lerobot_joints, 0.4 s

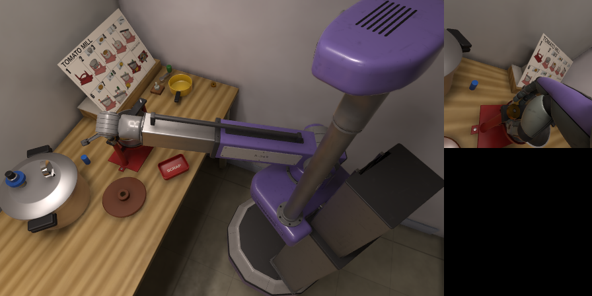R joints -56 101 195 -33 -79 58, 541 564 206, 4 -1 -100, 100 -3 4, 38, tips 15 21 122, 24 74 123, 6 74 123, -9 31 79, -18 32 70. Torso joints 600. Base. Camera -187 559 1069, 45 -31 -84, -55 -84 2
{"j1.pos": -56.0, "j2.pos": 100.5, "j3.pos": 195.5, "j4.pos": -32.9, "j5.pos": -79.0, "j6.pos": 57.5, "grip.pos": 41, "thumb_x.pos": 15.2, "thumb_y.pos": 21.0, "thumb_z.pos": 122.2, "index_x.pos": 23.9, "index_y.pos": 74.3, "index_z.pos": 123.2, "middle_x.pos": 6.2, "middle_y.pos": 74.3, "middle_z.pos": 122.8, "ring_x.pos": -8.7, "ring_y.pos": 31.4, "ring_z.pos": 78.5, "little_x.pos": -18.2, "little_y.pos": 32.1, "little_z.pos": 70.1, "t1.pos": 599.7, "forward.pos": 0.0, "left.pos": 0.0, "turn_left.pos": 0.0}

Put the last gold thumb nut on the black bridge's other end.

{"j1.pos": -53.5, "j2.pos": 105.1, "j3.pos": 186.3, "j4.pos": -31.3, "j5.pos": -81.4, "j6.pos": 52.2, "grip.pos": 45, "thumb_x.pos": 15.2, "thumb_y.pos": 18.5, "thumb_z.pos": 122.2, "index_x.pos": 23.9, "index_y.pos": 76.8, "index_z.pos": 123.2, "middle_x.pos": 6.2, "middle_y.pos": 76.8, "middle_z.pos": 122.8, "ring_x.pos": -8.7, "ring_y.pos": 31.2, "ring_z.pos": 78.1, "little_x.pos": -17.7, "little_y.pos": 32.6, "little_z.pos": 70.7, "t1.pos": 599.7, "forward.pos": -0.1, "left.pos": 0.0, "turn_left.pos": 0.0}
